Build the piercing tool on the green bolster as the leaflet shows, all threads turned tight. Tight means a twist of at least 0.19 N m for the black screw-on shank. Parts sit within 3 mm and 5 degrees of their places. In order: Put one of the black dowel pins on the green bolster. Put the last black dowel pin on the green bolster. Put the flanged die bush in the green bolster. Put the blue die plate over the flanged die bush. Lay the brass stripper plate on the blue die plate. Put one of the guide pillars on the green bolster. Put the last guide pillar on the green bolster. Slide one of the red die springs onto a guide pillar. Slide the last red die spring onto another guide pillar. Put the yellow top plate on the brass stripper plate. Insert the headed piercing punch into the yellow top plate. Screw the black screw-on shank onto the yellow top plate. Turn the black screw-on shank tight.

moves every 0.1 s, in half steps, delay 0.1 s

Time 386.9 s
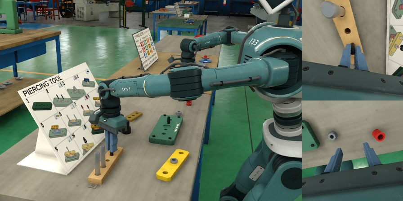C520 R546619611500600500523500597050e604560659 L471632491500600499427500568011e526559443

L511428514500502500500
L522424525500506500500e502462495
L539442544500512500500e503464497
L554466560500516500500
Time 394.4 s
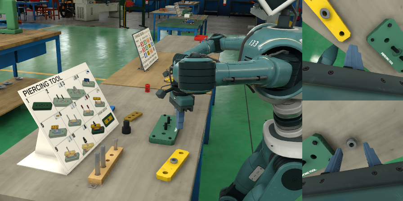C520 R538634596501600500546499589050e587568652 L532620503500600501470500595000e536551427

L512494459
L507498479
hold
hold
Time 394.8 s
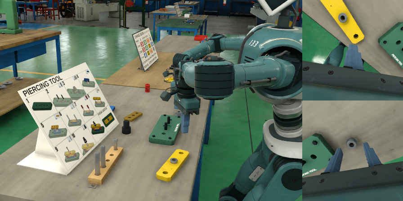C520 R538634596501600500546499589050e587568652 L535619496501600500470500595000e540551422

hold
R499512497
R500524496499500502488
R500536496
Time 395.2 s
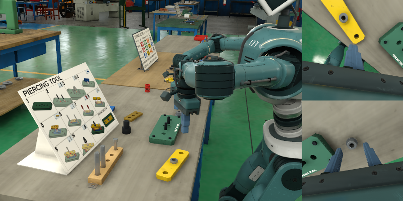C520 R537636596500600500546500589046e587569651 L535619496501600500470500595000e540551422

R501540498499500502490
R501532498500500500500
R500520500
R500508500
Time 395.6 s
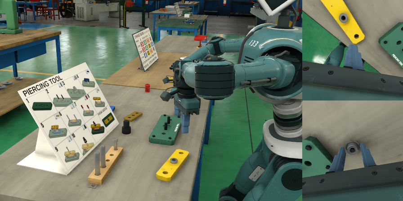C520 R537643596500600500546500589036e586572651 L535619496501600500470500595000e540551422

hold
R500500500
R500500500500500500464
hold
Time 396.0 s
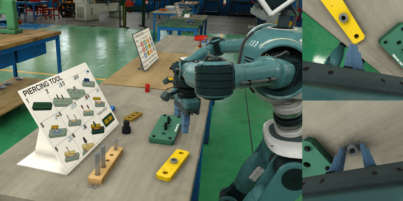C520 R537643596500600500546500589033e586572651 L535619496501600500470500595000e540551422

R500500500
hold
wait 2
R500492500
R499480497500502500500
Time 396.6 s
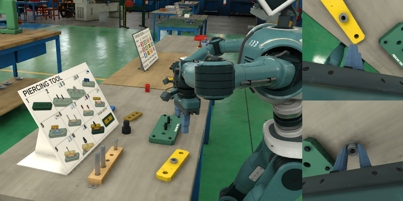C520 R538643596500600500546500589024e586572651 L535619496501600500470500595000e540551422

R493464486500508500500
R489454471500514500500
R484454453500522500500
R479458440500530500500e450484469
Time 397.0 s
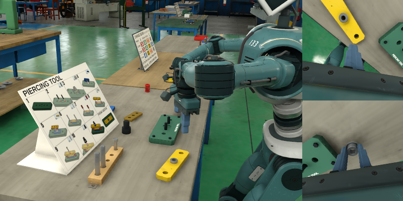C520 R535634590500600500554500584024e582570649 L535619496501600500470500595000e540551422

R478466433500534500500e444490459
R476472432500536500500
R477476430500536500500
R477476430500534500500
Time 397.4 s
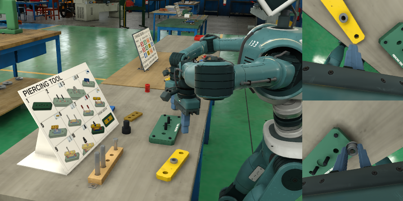C520 R531628578500600500572500570024e571568640 L535619496501600500470500595000e540551422

R477482430500534500500
R476488432499536502500
R476494432499536502500
R475498434500534500500
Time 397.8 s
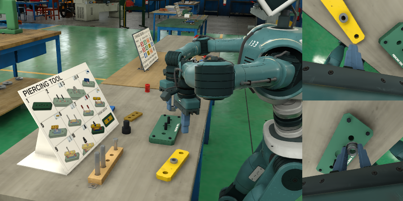C520 R526625564500600500587500550024e561569628 L535619496501600500470500595000e540551422

R479506440500530500500
R484512453500524500500
R491516472499514502500
R495514487499506502500
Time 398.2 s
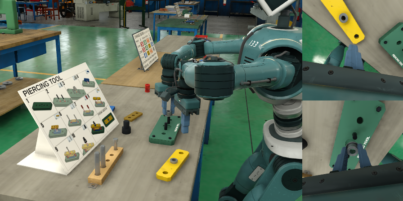C520 R522627552500600500595500532024e556571619 L535619496501600500470500595000e540551422

R499510497500502500500
R500504500
hold
hold
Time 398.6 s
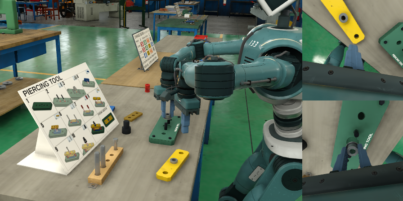C520 R522628552500600500595500530024e556571619 L535619496501600500470500595000e540551422

R501504498
R499510497
R499524497
R501534498
R502536501502500501500
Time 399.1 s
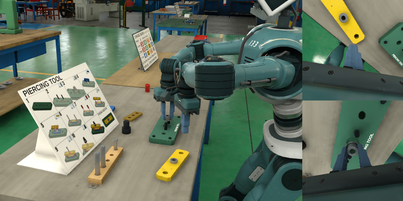C520 R522632551500600500595500530024e556573618 L535619496501600500470500595000e540551422

R500530500
R500524500
R500518500
R499512502
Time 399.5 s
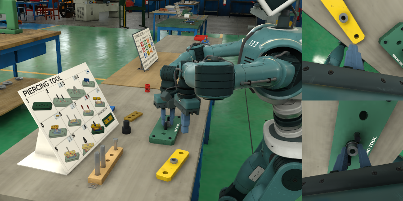C520 R522638551500600501595500530024e557576617 L535619496501600500470500595000e540551422

R500510500
hold
hold
R500504500
R500500500501500498513
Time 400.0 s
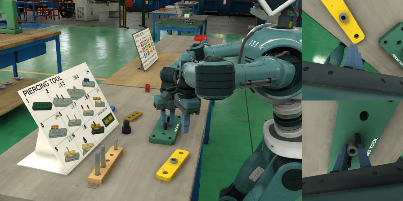C520 R522638551500600501595500530024e557576617 L535619496501600500470500595000e540551422

hold
hold
R500498500
hold
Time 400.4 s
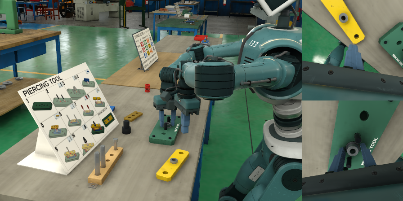C520 R522638551500600501595499530037e556576617 L535619496501600500470500595000e540551422

hold
R500498500
R500486500
R502470501
R506450511
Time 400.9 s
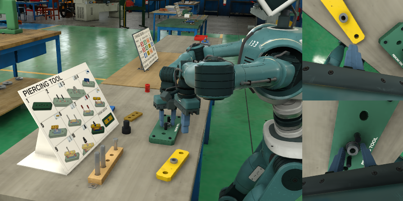C520 R522636551500600501595500530037e556574617 L535619496501600500470500595000e540551422

R514440524
R525446546498502499500
R537462565
R545472580
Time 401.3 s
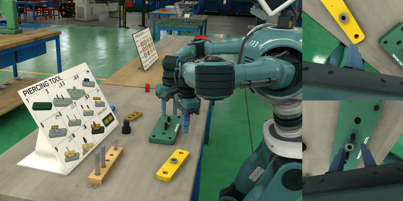C520 R526625558500600500596500529037e561569627 L535619496501600500470500595000e540551422

R547476585
R546478584
R544480577
R535486559
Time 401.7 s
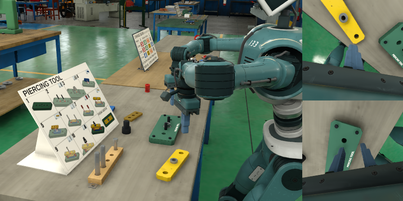C520 R537620577500600500596500529037e573566642 L535619496501600500470500595000e540551422

R522492538
R510496518
L498500499
hold
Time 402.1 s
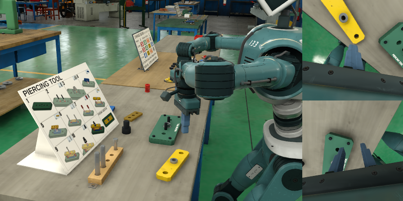C520 R540619582500600500596500529037e578566646 L535619496501600500470500595000e540551422

R500500500
B500499501
B504496510
B511489527
B520482546
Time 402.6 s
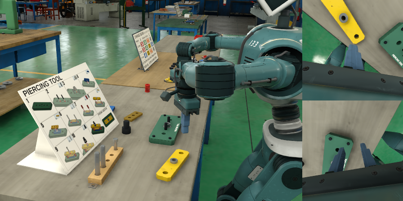C520 R538619582500600500595500531037e573566647 L535619495501600500468500595000e542551422

B526477559
B528475563
B526476560
B521481550
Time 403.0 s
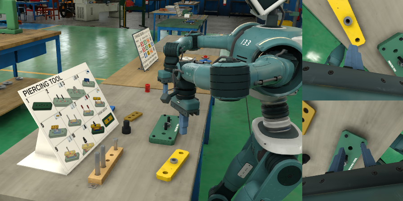C520 R521619578500600500589499546037e544566648 L532619492501600500453500588000e552551421

B514487533
B506495514
hold
hold
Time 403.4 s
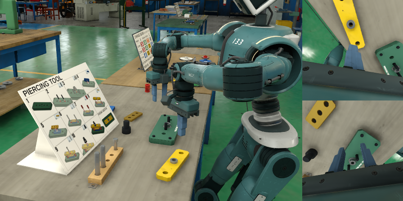C520 R514619575501600500584499554037e534566647 L531619491501600500446500584000e556551421

hold
hold
hold
hold
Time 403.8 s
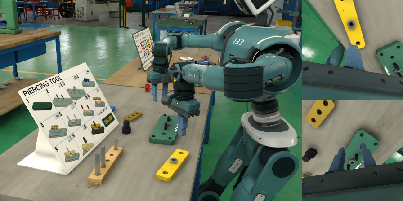C520 R514619575500600500585499553037e534566647 L532619491501600500446500584000e556551421

R489502504498504499500
R475506511496508498507
R453512521493516497500
R435518528491522496512
